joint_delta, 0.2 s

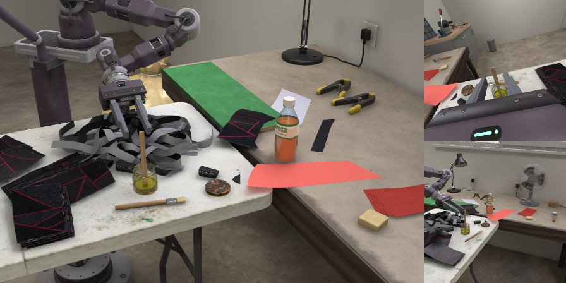R joints -14 98 -44 141 19 -85 -109, 446 -292 152, 64 -65 -40, -71 -70 0, 44. Camera 1019 -1301 742, -31 82 -48, 94 35 0

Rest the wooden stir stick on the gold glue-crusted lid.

R511506487438490550489500
